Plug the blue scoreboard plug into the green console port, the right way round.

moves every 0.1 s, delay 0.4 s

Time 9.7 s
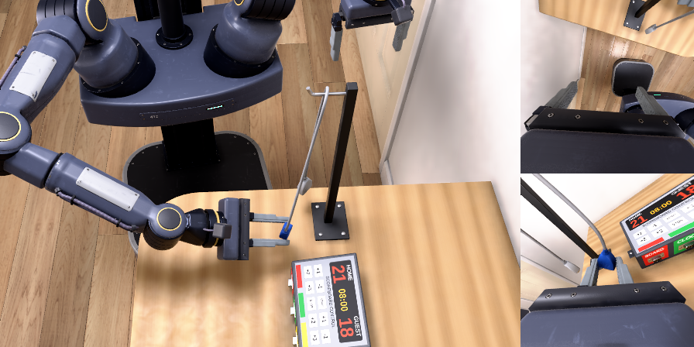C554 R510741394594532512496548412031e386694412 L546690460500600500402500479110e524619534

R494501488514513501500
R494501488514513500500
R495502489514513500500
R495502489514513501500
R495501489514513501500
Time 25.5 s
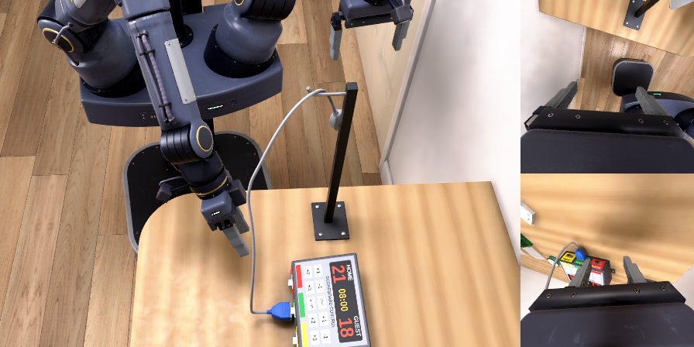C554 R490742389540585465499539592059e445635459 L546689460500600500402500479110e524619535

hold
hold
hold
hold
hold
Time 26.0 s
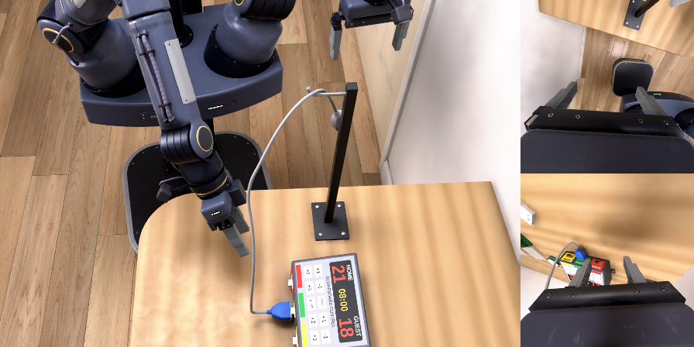C554 R490742389540585465499539592059e445635459 L546689460500600500402500479110e524619535

hold
hold
hold
hold
hold
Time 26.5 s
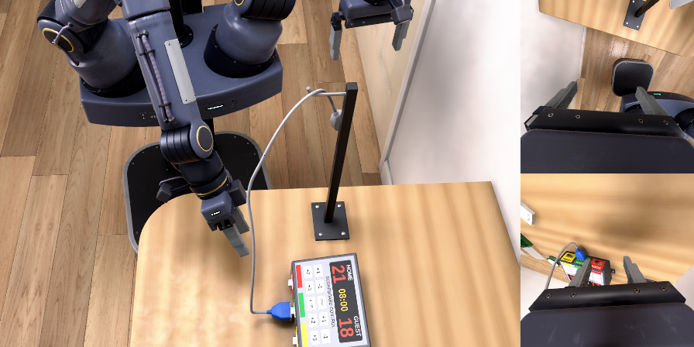C554 R490742389540585465499539592059e445635459 L546689460500600500402500479110e524619535

hold
hold
hold
hold
hold
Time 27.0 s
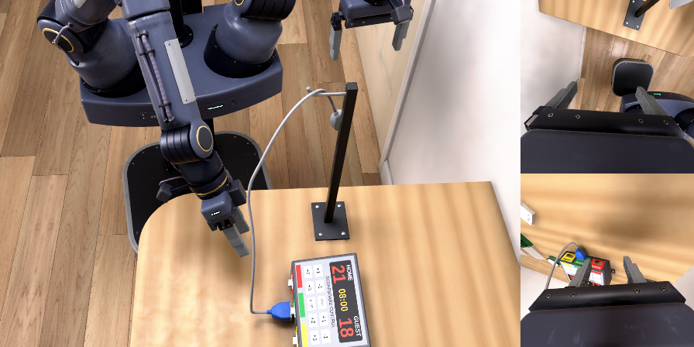C554 R490742389540585465499539592059e445635459 L546689460500600500402500479110e524619535

done
